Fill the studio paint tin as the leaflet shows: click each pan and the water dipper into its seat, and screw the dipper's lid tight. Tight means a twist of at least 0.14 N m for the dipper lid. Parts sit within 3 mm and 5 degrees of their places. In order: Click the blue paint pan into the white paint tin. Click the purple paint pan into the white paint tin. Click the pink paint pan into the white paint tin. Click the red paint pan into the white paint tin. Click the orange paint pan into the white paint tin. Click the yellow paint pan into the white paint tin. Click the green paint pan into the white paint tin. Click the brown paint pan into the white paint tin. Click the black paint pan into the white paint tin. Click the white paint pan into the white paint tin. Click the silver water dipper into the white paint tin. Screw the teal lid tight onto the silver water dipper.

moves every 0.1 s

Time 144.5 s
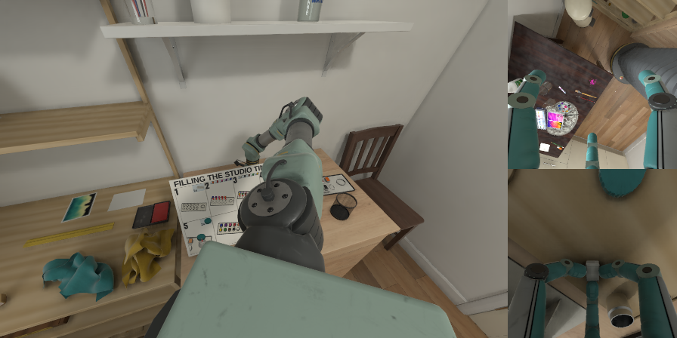C542 R499668406500600500584500554020t500482633i515510632m485509631e536559373 L382556164500600500528500596142t500582647i571459647m429459647e445487133 E426542

R500480499
R500480499t500507495i493492494
R500485499
hold
hold
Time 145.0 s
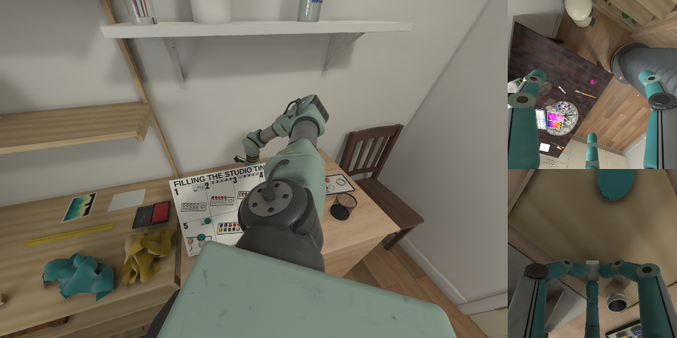C542 R499662406500600500584500554019t500481633i516510632m486508632e540557372 L382556164500600500528500596142t500582647i571459647m429459647e444487133 E426542

hold
R503493499
R507487498500501500500
R517481498500503500500i494492494
R530479498500506500500e528490489
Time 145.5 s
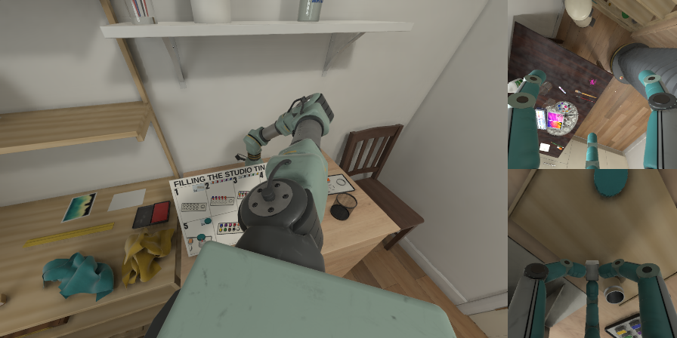C542 R502658406500600500585500552019t500481633i516509632m486508632e543555370 L382556164500600500528500596142t500582647i571459647m429459647e445487133 E426542

R545483498500510501500e536490484
R558489498501514501500e539490481
R566495497501517502500i494491494m504497497e541492478
R570497497501518502500
R571498497500518502500
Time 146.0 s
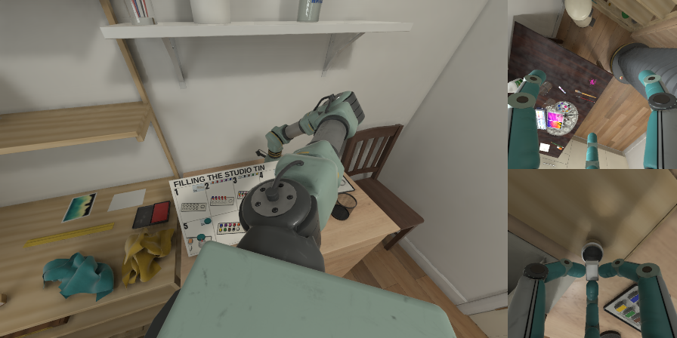C542 R525655405498600502594501534019t500481633i516509632m486508631e558551363 L382556164500600500527500596142t500582647i571459647m429459647e444487133 E426542

R571498497500518502500
R571499497500518502500
R571498497501519502500e534503472
R571499497501519502500
R571498497501518502500
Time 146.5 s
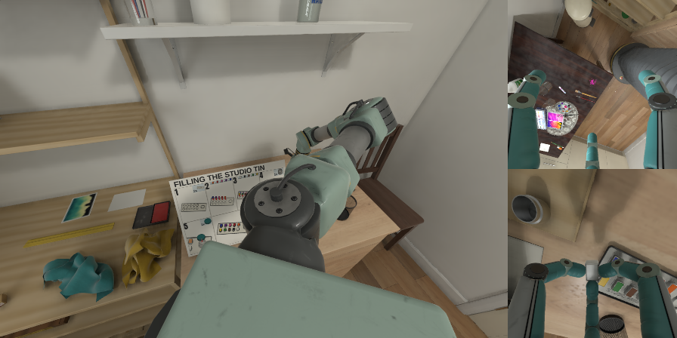C542 R554655405495600503600504508019t500481633i516509632m486508631e572551352 L382556164500600500527500596142t500582647i571459647m429459647e444487133 E426542

R571499497500518502500m503497498
R571499497500518502500
R571499497500518502500
R571499497500518502500
R569500497500518502500
